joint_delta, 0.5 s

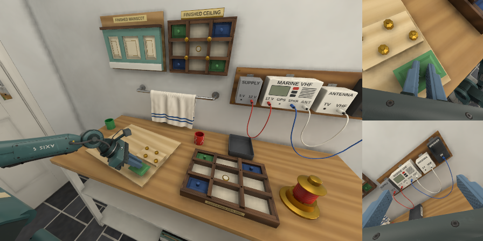R joints -17 53 76 138 -101 68 35, 345 -437 408, 100 4 -7, 1 -92 -40, 110. L joints 89 91 -107 114 -73 42 -40, 414 338 66, 39 -48 -79, -78 -63 0, 13. Torso joints 297. Base. Head 21 30. Camera 114 32 500, 81 31 -50, 35 -94 0

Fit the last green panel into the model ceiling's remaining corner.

R500503502499501501502500 L587326476594266496933487 T499 B500500500
